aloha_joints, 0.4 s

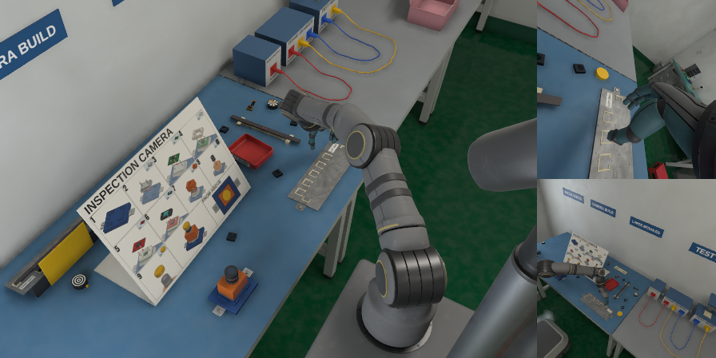R joints 53 67 28 54 112 -71 -71, 435 -438 74, 0 0 -100, -51 -86 0, 52, tips 12 7 104, 18 71 105, 4 72 105. Torso joints 576. Base. Camera 29 540 1092, 34 -57 -75, -86 -51 0
[0.917, 1.174, 0.487, 0.948, 1.952, -1.242, -1.247, 0.64, 0.012, 0.007, 0.104, 0.018, 0.071, 0.105, 0.004, 0.072, 0.105, 0.576, 0.000, 0.000, 0.000]

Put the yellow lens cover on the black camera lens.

[0.917, 1.174, 0.486, 0.950, 1.952, -1.242, -1.245, 0.65, 0.012, 0.007, 0.104, 0.018, 0.072, 0.105, 0.004, 0.072, 0.105, 0.576, 0.011, -0.092, 0.000]
